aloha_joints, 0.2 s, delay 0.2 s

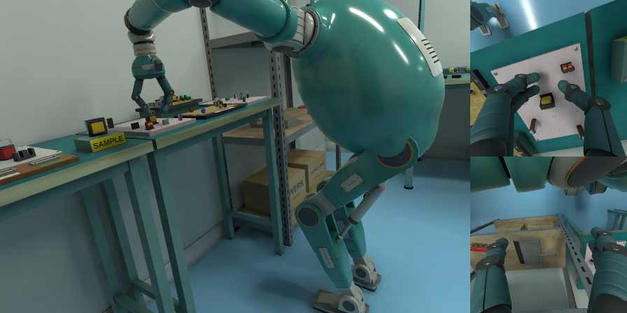R joints 53 110 40 135 -30 113 167, 220 -283 1036, 1 -1 -100, 0 100 -1, 126, tips 0 -75 146, 12 74 147, -12 74 147. L joints 120 122 -90 113 -76 85 89, 389 490 863, 1 0 -100, 30 95 0, 28, tips 0 23 145, 12 -22 147, -12 -22 147. Torso joints 331. Base. Camera -321 1001 949, 62 -73 -29, -78 -61 -12
[2.087, 2.131, -1.576, 1.979, -1.330, 1.477, 1.554, 0.22, 0.000, 0.023, 0.145, 0.012, -0.022, 0.147, -0.012, -0.022, 0.147, 0.919, 1.913, 0.705, 2.363, -0.531, 1.965, 2.906, 1.00, 0.000, -0.075, 0.146, 0.012, 0.074, 0.147, -0.012, 0.074, 0.147, 0.331, 0.000, 0.000, 0.000]

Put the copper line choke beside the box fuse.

[2.043, 2.183, -1.586, 1.907, -1.331, 1.464, 1.456, 0.23, 0.000, 0.024, 0.146, 0.012, -0.022, 0.147, -0.012, -0.022, 0.146, 0.918, 1.914, 0.705, 2.363, -0.531, 1.965, 2.906, 1.00, 0.000, -0.075, 0.146, 0.012, 0.074, 0.147, -0.012, 0.074, 0.147, 0.331, 0.000, 0.000, 0.000]
